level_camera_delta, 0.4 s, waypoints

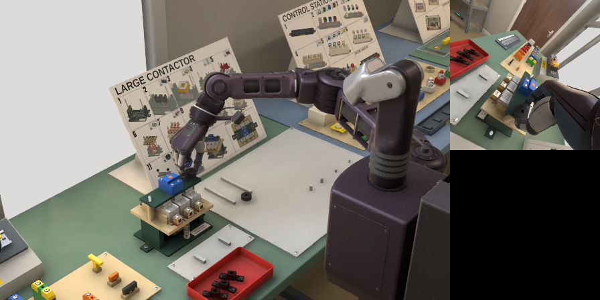R -84 850 1300, 1 100 0, -74 1 -67, 9, tips 11 24 104, 12 55 105, 6 37 57, -8 34 52, -17 33 47. Base. Camera 979, 0 52 85, 100 1 0

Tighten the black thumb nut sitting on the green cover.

R502499500500594500491t503515495i503484495m500500496r500500497l500500497 B500500500
